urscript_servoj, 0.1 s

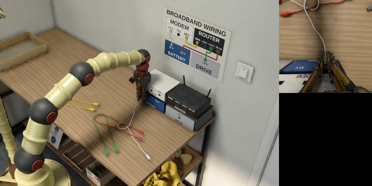R joints -21 31 28 51 0 70 0, 715 265 55, 0 -1 -100, -36 93 0, 11. Torso joints 32. Camera 24 -1048 1277, 36 69 -62, 89 -45 0
servoj([-0.3699, 0.5340, 0.4949, 0.8829, -0.0040, 1.2284, 0.0063])
rq_move(234)
set_torso([0.032])

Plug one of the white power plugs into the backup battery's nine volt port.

servoj([-0.3697, 0.5558, 0.4811, 0.8543, -0.0035, 1.2383, 0.0054])
rq_move(255)
set_torso([0.028])
